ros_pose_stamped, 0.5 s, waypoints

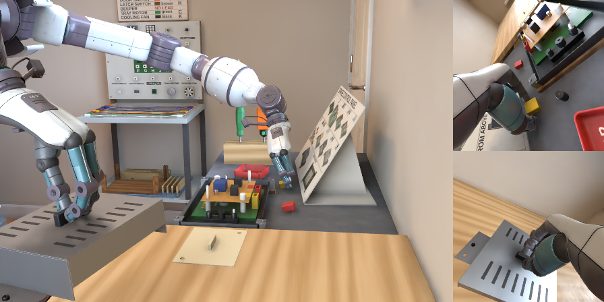R 580 -578 203, 7 -1 -100, 94 -34 7, 4, tips 21 48 153, 34 71 154, 8 73 154. L 843 241 -18, 30 0 -95, -10 99 -3, 21, tips 21 -29 153, 22 -87 155, 9 -54 93. Base. Camera 910 -1203 448, -16 95 -25, 99 16 -2
right_pose: {position: {x: 0.5804, y: -0.5784, z: 0.2025}, orientation: {x: 0.819, y: 0.573, z: 0.025, w: 0.022}}
right_gripper: {position: 0.0039}
right_thumb: {thumb_x: 0.0213, thumb_y: 0.0478, thumb_z: 0.1532}
right_index: {index_x: 0.0338, index_y: 0.0714, index_z: 0.1538}
right_middle: {middle_x: 0.0080, middle_y: 0.0728, middle_z: 0.1540}
left_pose: {position: {x: 0.8434, y: 0.2414, z: -0.0181}, orientation: {x: -0.050, y: 0.987, z: -0.007, w: 0.150}}
left_gripper: {position: 0.0211}
left_thumb: {thumb_x: 0.0212, thumb_y: -0.0289, thumb_z: 0.1532}
left_index: {index_x: 0.0224, index_y: -0.0867, index_z: 0.1546}
left_middle: {middle_x: 0.0085, middle_y: -0.0540, middle_z: 0.0929}
base: {forward: 0.0000, left: 0.0000, turn_left: 0.000}

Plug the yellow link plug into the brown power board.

right_pose: {position: {x: 0.5803, y: -0.5783, z: 0.2035}, orientation: {x: 0.819, y: 0.573, z: 0.025, w: 0.023}}
right_gripper: {position: 0.0000}
right_thumb: {thumb_x: 0.0255, thumb_y: 0.0768, thumb_z: 0.1412}
right_index: {index_x: 0.0306, index_y: 0.0546, index_z: 0.1469}
right_middle: {middle_x: 0.0074, middle_y: 0.0607, middle_z: 0.1487}
left_pose: {position: {x: 0.8433, y: 0.2414, z: -0.0180}, orientation: {x: -0.050, y: 0.987, z: -0.007, w: 0.150}}
left_gripper: {position: 0.0097}
left_thumb: {thumb_x: 0.0212, thumb_y: -0.0373, thumb_z: 0.1532}
left_index: {index_x: 0.0228, index_y: -0.0788, index_z: 0.1547}
left_middle: {middle_x: 0.0085, middle_y: -0.0542, middle_z: 0.0934}
